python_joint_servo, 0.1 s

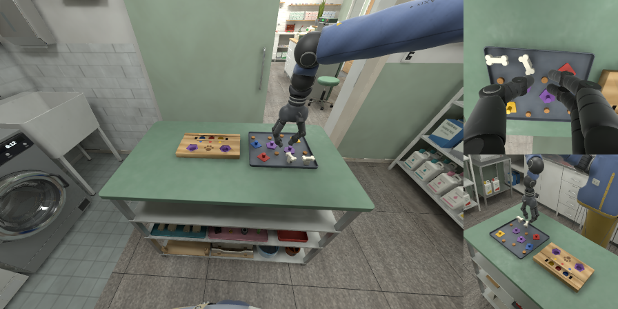R joints 126 35 -125 110 -69 23 70, 728 -209 120, -1 0 -100, 0 100 0, 24, tips 0 -24 177, 15 23 178, -15 23 178. Torso joints 593. Base. Camera 140 -1 556, 74 4 -67, 6 -100 0
arm.servo_j([2.202, 0.614, -2.178, 1.920, -1.201, 0.408, 1.224])
arm.gripper.move(0.024)
arm.move_thumb(0.000, -0.024, 0.177)
arm.move_index(0.015, 0.023, 0.178)
arm.move_middle(-0.015, 0.023, 0.178)
torso.move(0.593)
base.move(0.000, 0.000, 0.000)

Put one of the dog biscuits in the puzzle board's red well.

arm.servo_j([2.157, 0.552, -2.192, 1.779, -1.185, 0.420, 1.146])
arm.gripper.move(0.025)
torso.move(0.594)
